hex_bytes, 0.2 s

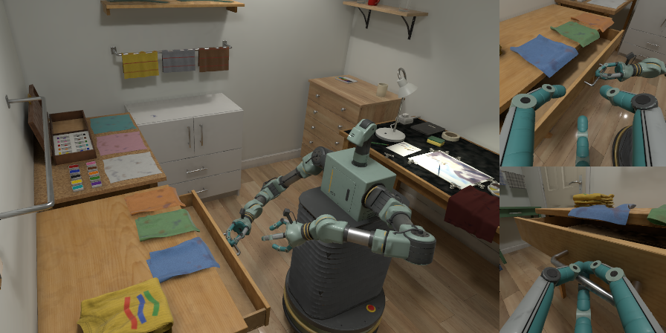R -31 1095 1211, -40 8 -91, -77 50 39, 0, tips 0 -4 146, 5 5 146, -6 5 146. L 121 913 1045, -74 55 39, 17 -42 89, 59, tips 0 38 146, 33 -19 146, -32 -19 146. Base. Camera 1822, 2 50 86, 100 -4 0

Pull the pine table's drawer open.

7F47DA7D1800800800C10800800800800800800800800800800800800800800800956800800800800800800800800800800800800
